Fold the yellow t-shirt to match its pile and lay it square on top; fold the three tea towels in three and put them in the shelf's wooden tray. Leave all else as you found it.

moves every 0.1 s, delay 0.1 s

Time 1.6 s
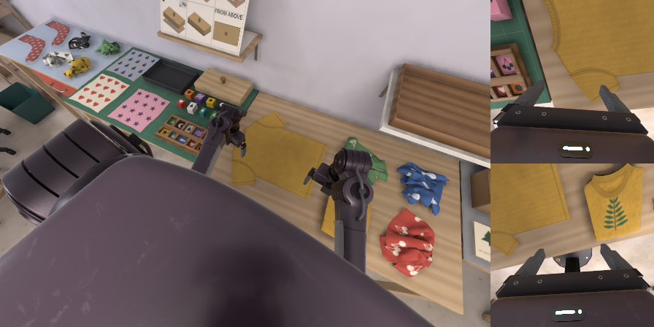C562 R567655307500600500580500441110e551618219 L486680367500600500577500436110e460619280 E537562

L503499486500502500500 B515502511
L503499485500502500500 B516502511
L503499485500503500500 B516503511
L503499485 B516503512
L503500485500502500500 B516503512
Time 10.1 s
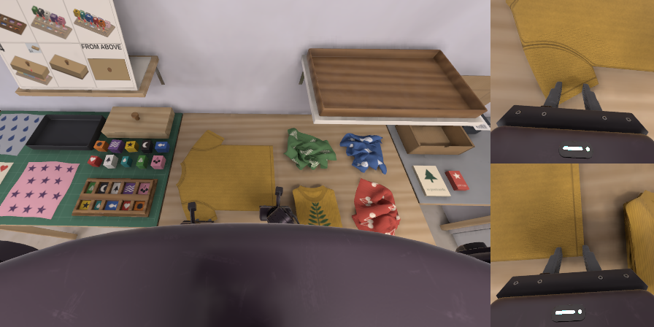C562 R528696304500591542600500500040e593610232 L458695290500591542600500499040e439601191 E500562

R499504500 L499504501
L499504501500500500500
hold
hold
R499503500499500500495 L499503500500500500495
R499503500499500500490 L499503500500500500490
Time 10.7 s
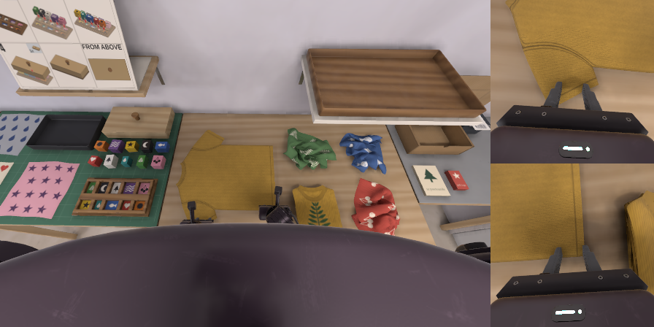C562 R527696305500590543600500500040e592610234 L458696291500591542600500499040e439602192 E500562

L499502500
hold
hold
R500503499500500500495 L499502500500500501495
hold
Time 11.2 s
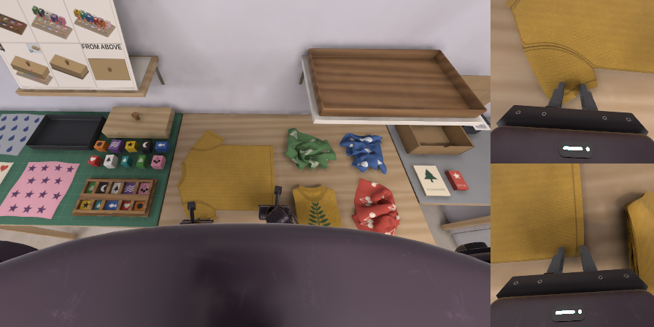C562 R527696305501591542600500499030e592610233 L458695291501590543600500500030e439601192 E500562

R500503499500500500497
hold
R500503499499500500497 L500502500499500500495
hold
L500502499500500500500
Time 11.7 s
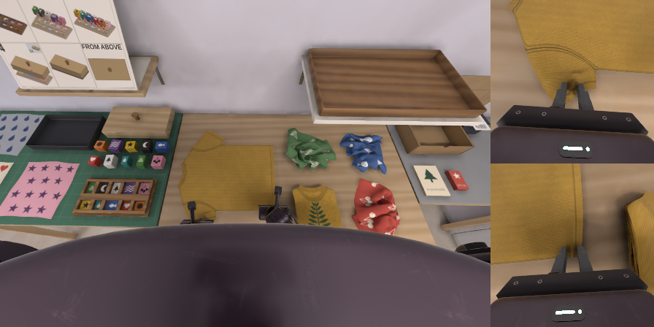C562 R527696305501590543600500499020e592610233 L458696291500591542600500500020e439602192 E500562

hold
R500503499500499500495 L500502499500500500495
hold
R500503499500500500497
hold
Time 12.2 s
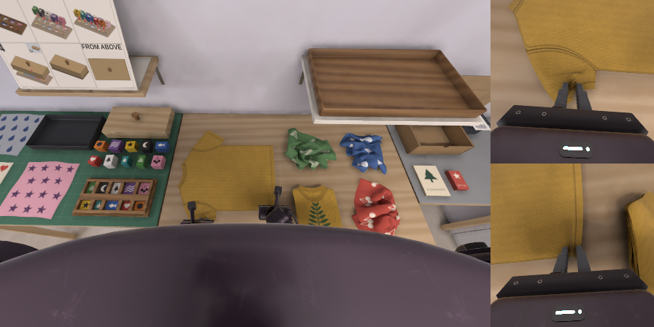C562 R527696305500590543600500500016e592610233 L458695291500590543600500500015e439602192 E500562

hold
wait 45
R499503499499500500497 L500502499500500500495
hold
hold
hold
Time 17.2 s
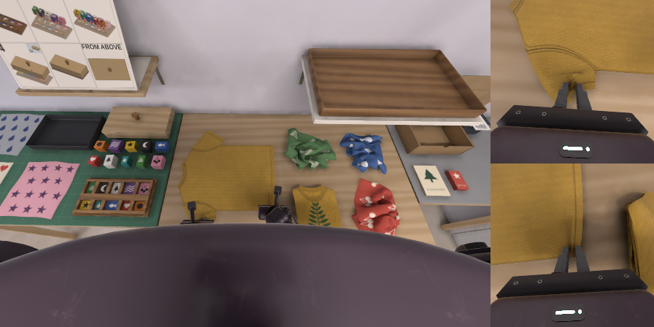C562 R527696305501591542600500499013e592610233 L458695291500590543600500500015e439601192 E500562

L500502499499500500497
L500502499499500500495
R499503499500500500497
R499503499500500500504 L500502499500501500504
hold
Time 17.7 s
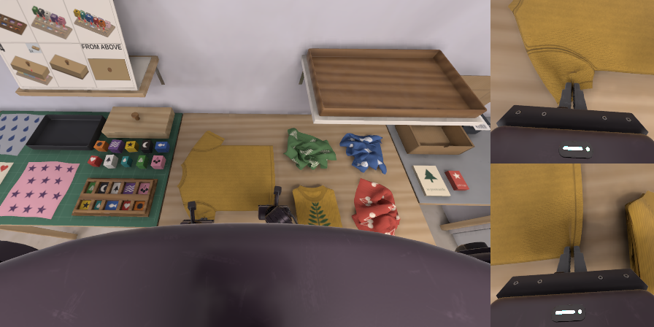C562 R527696305501590543600500499006e592610233 L458695291500590543600500500004e439602192 E500562

L500502499
R499503499499499500490 L501502499499500500495
R498503499
hold
L501502499500500500500
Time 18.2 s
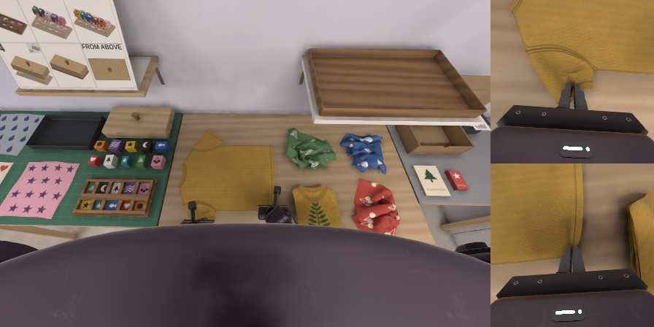C562 R526696305500591542600500500003e592610233 L458696291500591542600500500006e439602192 E500562

hold
R499503499500500500500
hold
hold
Le496501502
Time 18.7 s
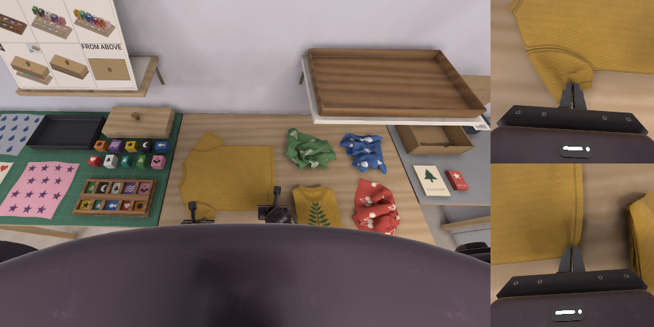C562 R526696305501590543600500499003e592611234 L459696291500590543600500500003e439602192 E500562

Le482502506
Le469503510
Le465503514
Le465502516
Le466502518
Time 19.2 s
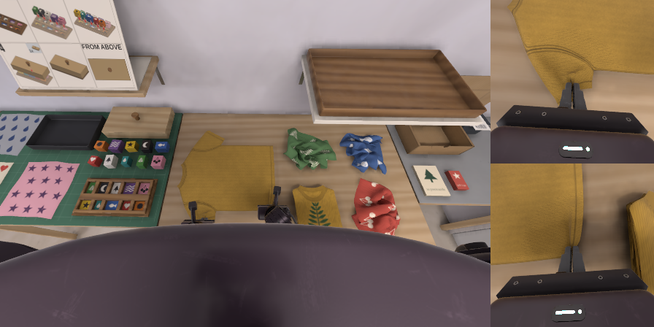C562 R526696305501590543600500499003e592611234 L459696291500590543600500500003e428603195 E500562

Le467501520
R500503499 Le469500522
Le471499524
Le474498525
R500501499499500500500 L500499500499500500500e480498520
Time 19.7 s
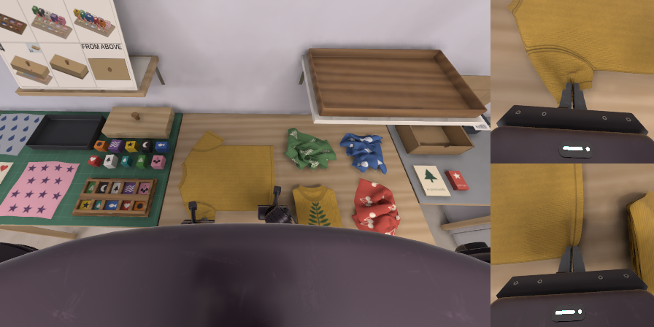C562 R526696305501590543600500499003e592611234 L459695291500590543600500500003e411602206 E500562

R500498500497500500500 L500494500497500500500e489498510
R500495500496500500500 L500489501496500500500
R500493500495500500500 L500486502495501500500
R500491501495500500500 L500484503495500500500
R500490502495500501500e497501497 L501483504495500500500
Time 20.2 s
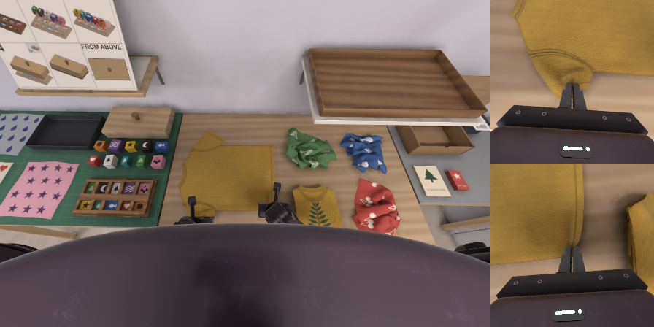C562 R526693305501593537600500499003e591611232 L459691292500593537600500499003e405601211 E500562

R500491504494500500500 L501483507494500500500
R501491506494500500500 L501482511494500500500
R501491507494500500500 L501482515494500500500
R501491508493500500500 L500483517493500500500
R500490510493500500500 L500484519493500500500
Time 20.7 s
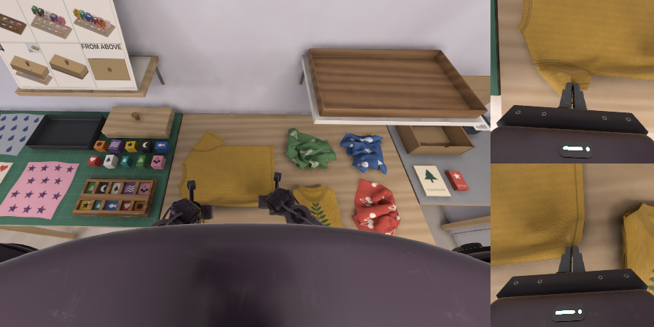C562 R526688308500597526600500499003e586613229 L459681298500597526600500500003e411604210 E500562

R501491511493500500500 L500484522493500501500
R501492513493500500500 L500485526492500501500
R500493514492500500500 L501488528492500500500
R500493515492500499500 L501490529492500500500
R500494516492500499500 L501492531493500500500
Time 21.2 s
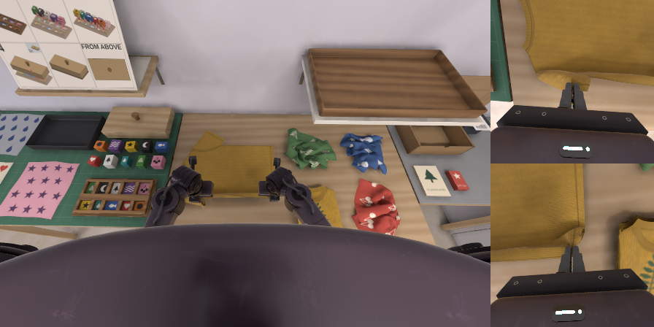C562 R526684315500599511600500499003e570618229 L459673312500599511600500500003e435615217 E500562

R500496516492500500500 L501495531493500500500
R500498516493500500500 L500498531492500500500
R501499515493500500500 L500500531492500500500
R501499515492500500500 L501501529493500500500
R500500514492500500500 L501504528493500501500
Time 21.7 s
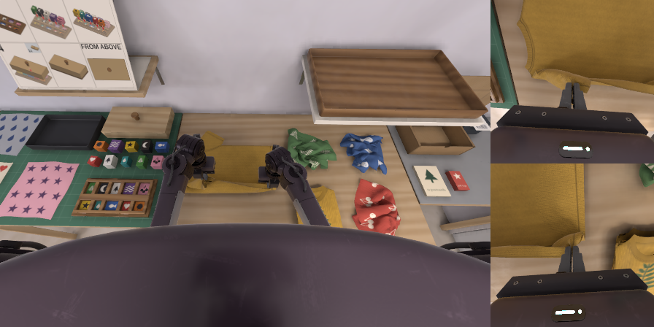C562 R527683324500600496600500499003e557619240 L459672329500600496600500500003e447619240 E500562

R500502513493500500500 L501508526493500501500
R500504511493500500500 L500510523493500500500
R500505510493500500500 L500511520494500500500
R500505509494500500500 L501512517494500500500
R501505507494500500500 L501513515494500500500
